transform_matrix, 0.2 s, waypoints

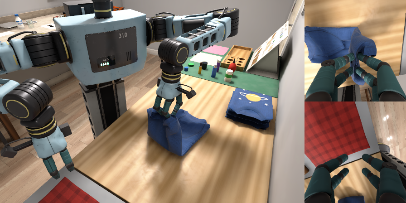R 366 -298 140, 0 1 -100, -100 -6 0, 30, tips 18 -23 131, 19 23 131, -19 24 131, -19 -23 131. L 374 63 162, 2 -5 -100, 23 -97 5, 1, tips 18 11 129, 19 -6 128, -19 -9 129, -19 8 129. Base. Camera 771 -265 584, -68 45 -58, 55 83 0
right matrix: 0.063 -0.998 -0.002 0.366 -0.998 -0.063 0.007 -0.298 -0.007 0.002 -1.000 0.140; gripper: 0.030; thumb: 0.018 -0.023 0.131; index: 0.019 0.023 0.131; middle: -0.019 0.024 0.131; ring: -0.019 -0.023 0.131
left matrix: 0.973 0.231 0.018 0.374 0.232 -0.971 -0.052 0.063 0.005 0.055 -0.998 0.162; gripper: 0.001; thumb: 0.018 0.011 0.129; index: 0.019 -0.006 0.128; middle: -0.019 -0.009 0.129; ring: -0.019 0.008 0.129
base: 0.000 0.000 0.000

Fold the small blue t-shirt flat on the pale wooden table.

right matrix: 0.063 -0.998 -0.002 0.366 -0.998 -0.063 0.005 -0.298 -0.006 0.002 -1.000 0.141; ring: -0.019 -0.024 0.131
left matrix: 0.973 0.230 0.037 0.365 0.232 -0.961 -0.147 0.098 0.001 0.152 -0.988 0.162; gripper: 0.000; thumb: 0.018 -0.012 0.116; index: 0.019 0.025 0.104; middle: -0.019 0.025 0.104; ring: -0.019 -0.026 0.104
base: 0.000 0.000 -0.001
